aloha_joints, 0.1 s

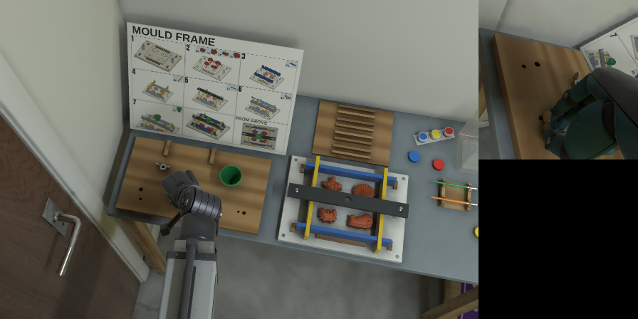R joints -7 74 15 29 -46 -52, 592 148 15, 1 0 -100, 73 69 0, 8, tips 16 36 121, 24 61 122, 7 58 122, -9 31 75, -17 31 66. Torso joints 671. Base. Camera 165 -93 1318, 40 8 -92, 18 -98 -1
[-0.127, 1.284, 0.015, 0.512, -0.803, -0.903, 0.08, 0.016, 0.036, 0.121, 0.024, 0.061, 0.122, 0.007, 0.058, 0.122, -0.009, 0.031, 0.075, -0.017, 0.031, 0.066, 0.671, 0.000, 0.000, 0.000]

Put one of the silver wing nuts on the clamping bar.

[-0.124, 1.309, 0.011, 0.503, -0.826, -0.890, 0.00, 0.017, 0.048, 0.117, 0.023, 0.054, 0.121, 0.006, 0.050, 0.119, -0.009, 0.030, 0.072, -0.016, 0.031, 0.062, 0.672, 0.000, 0.000, 0.000]
